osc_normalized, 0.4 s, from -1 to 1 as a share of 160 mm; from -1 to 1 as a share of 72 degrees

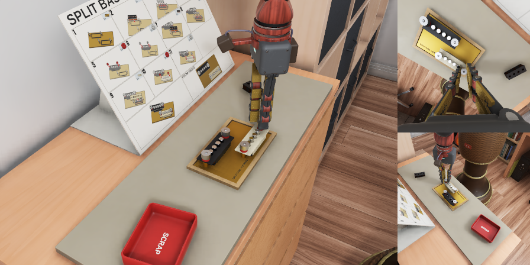R 583 132 846, -1 0 -100, 43 -90 0, 15. Camera 481 785 1335, 26 -73 -63, -94 -34 0

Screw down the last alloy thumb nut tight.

[0.000, 0.002, 0.000, 0.000, 0.003, -0.006, 0.60]
